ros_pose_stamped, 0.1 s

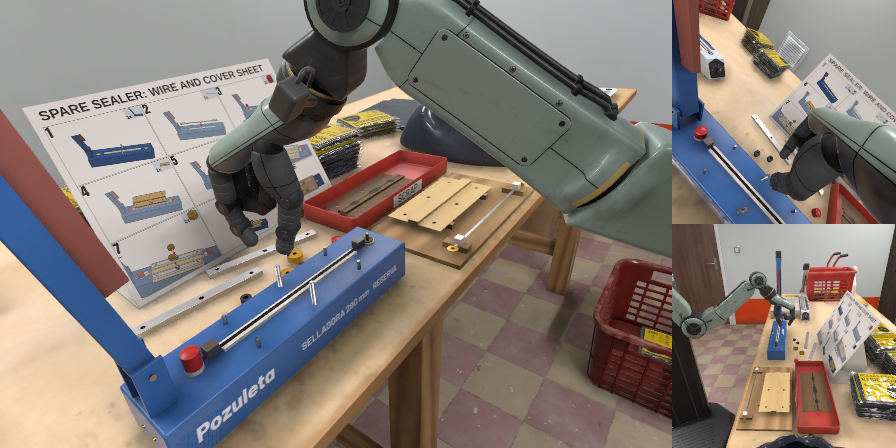R 120 612 125, 0 0 -100, 21 98 0, 14, tips 20 33 149, 21 79 150, 8 52 89, -13 48 80. Base. Camera -239 406 352, 83 28 -48, 27 -96 -9
pose: {position: {x: 0.1203, y: 0.6115, z: 0.1248}, orientation: {x: 0.104, y: 0.995, z: 0.001, w: 0.001}}
gripper: {position: 0.0140}
thumb: {thumb_x: 0.0195, thumb_y: 0.0327, thumb_z: 0.1490}
index: {index_x: 0.0207, index_y: 0.0793, index_z: 0.1497}
middle: {middle_x: 0.0075, middle_y: 0.0521, middle_z: 0.0895}
ring: {ring_x: -0.0133, ring_y: 0.0485, ring_z: 0.0797}
base: {forward: 0.0000, left: 0.0000, turn_left: 0.000}

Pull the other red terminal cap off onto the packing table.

pose: {position: {x: 0.0665, y: 0.6186, z: 0.1246}, orientation: {x: 0.135, y: 0.991, z: 0.001, w: 0.001}}
gripper: {position: 0.0142}
thumb: {thumb_x: 0.0200, thumb_y: 0.0326, thumb_z: 0.1486}
index: {index_x: 0.0205, index_y: 0.0799, index_z: 0.1498}
middle: {middle_x: 0.0074, middle_y: 0.0520, middle_z: 0.0895}
ring: {ring_x: -0.0133, ring_y: 0.0485, ring_z: 0.0798}
base: {forward: 0.0001, left: 0.0000, turn_left: 0.000}
